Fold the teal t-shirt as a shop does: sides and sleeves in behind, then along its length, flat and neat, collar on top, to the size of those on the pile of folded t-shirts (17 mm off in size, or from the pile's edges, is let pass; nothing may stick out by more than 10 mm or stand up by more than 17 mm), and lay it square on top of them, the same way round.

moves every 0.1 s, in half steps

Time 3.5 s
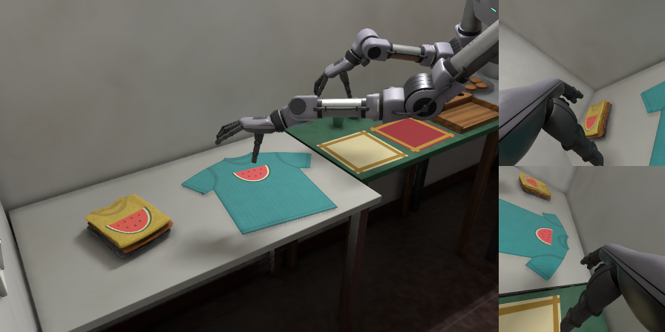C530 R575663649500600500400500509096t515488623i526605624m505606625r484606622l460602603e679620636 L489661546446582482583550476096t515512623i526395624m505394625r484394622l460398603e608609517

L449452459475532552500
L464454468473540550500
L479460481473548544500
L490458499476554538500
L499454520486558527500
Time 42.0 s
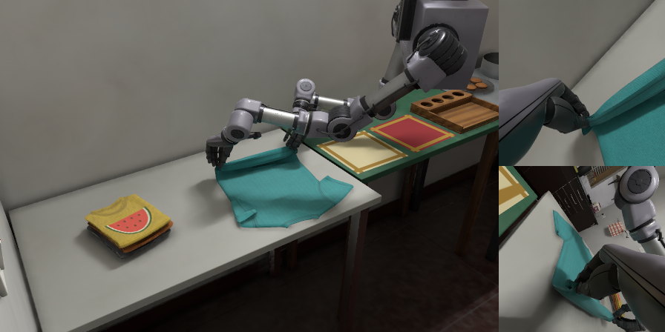C530 R538703625458587473521481404000t512543625i521551626m505553627r489547622l472548610e626682665 L473703596482598496551505414000t514458625i521444627m505448627r489453622l472451609e571656576

hold
R498504506 L498504504
R495508510 L495506510498502500500
R493510516 L493508516496502500500
R493512516498498500500 L493510518494502500500
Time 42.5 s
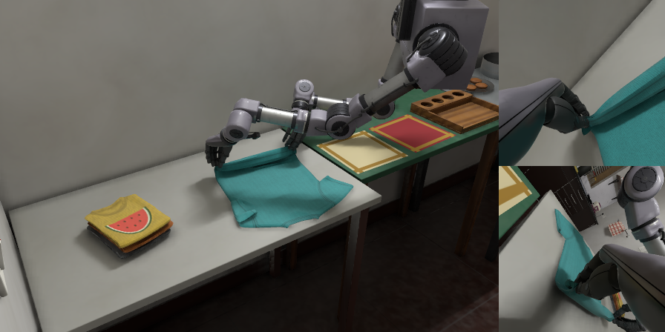C530 R537704627458587473521481404000t512543625i521551626m505553627r489547622l472548610e625682667 L472705598482598494550504413000t514458625i521444627m505448627r489453622l472451609e570655578

R493512516 L493512516494502500500
R493514516 L493514516496504500500
R493516516 L493514516496504500500
R493518514498498500500 L493514516494502500500
R495518514498496500500 L493516514494502498500
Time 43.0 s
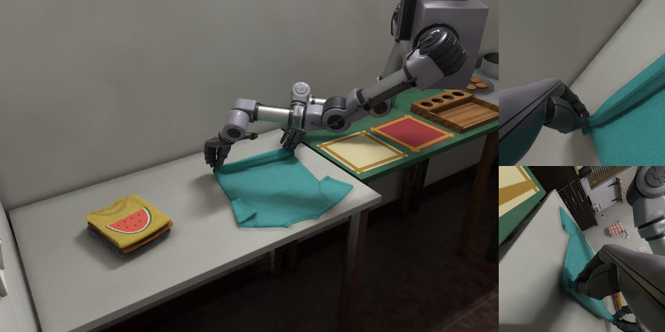C530 R535708631459586471523479405000t512543625i521551626m505553627r489547622l472548610e623682672 L470709603482598490548499412000t514458625i521444627m505448627r489453622l472451609e567651581

R495516514498496500500 L493514512494502498500
R495516512 L495514512492502499500
R495516510498498500500 L497516512492502501500
R497514508 L497514510494502500500
R496512506500498500500 L496512506
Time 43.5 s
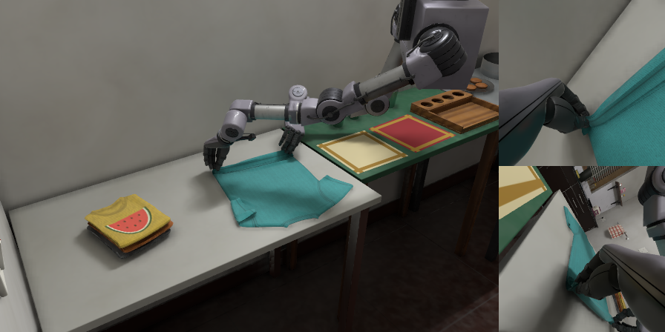C530 R534712634459586469525478406000t512543625i521551626m505553627r489547622l472548610e622681675 L469712605483597484546494411000t514458625i521444627m505448627r489453622l472451609e563645584

R498508504500498500500 L498506502498500500500
hold
hold
hold
Rt509540477i498476488r500501500 Lt507459476i498525488m500515492
